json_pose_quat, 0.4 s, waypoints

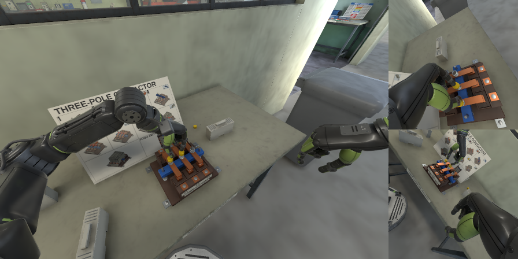R 336 -277 212, 0 0 -100, 43 90 0, 18, tips 15 24 124, 15 70 125, 6 44 74, -10 40 66, -21 39 60. L 399 93 142, -19 -3 -98, -78 61 13, 16, tips 15 -25 124, 15 -68 126, 7 -44 70, -10 -41 63, -22 -40 57. Base. Camera 104 6 535, 72 7 -69, 9 -100 0
{"right": {"position": [0.336, -0.277, 0.212], "rotation": [0.001, -0.223, -0.975, -0.002], "gripper": 0.018, "thumb": [0.015, 0.024, 0.124], "index": [0.015, 0.070, 0.125], "middle": [0.006, 0.044, 0.074], "ring": [-0.010, 0.040, 0.066], "little": [-0.021, 0.039, 0.060]}, "left": {"position": [0.399, 0.093, 0.142], "rotation": [0.091, 0.439, -0.893, -0.029], "gripper": 0.016, "thumb": [0.015, -0.025, 0.124], "index": [0.015, -0.068, 0.126], "middle": [0.007, -0.044, 0.070], "ring": [-0.010, -0.041, 0.063], "little": [-0.022, -0.040, 0.057]}, "base": [0.000, 0.000, 0.000]}

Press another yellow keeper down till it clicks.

{"right": {"position": [0.336, -0.276, 0.212], "rotation": [0.002, -0.223, -0.975, -0.003], "gripper": 0.017}, "left": {"position": [0.398, 0.094, 0.128], "rotation": [0.091, 0.439, -0.893, -0.031], "thumb": [0.015, -0.026, 0.124], "index": [0.014, -0.068, 0.126], "middle": [0.006, -0.044, 0.073], "ring": [-0.010, -0.040, 0.065], "little": [-0.021, -0.040, 0.059]}}
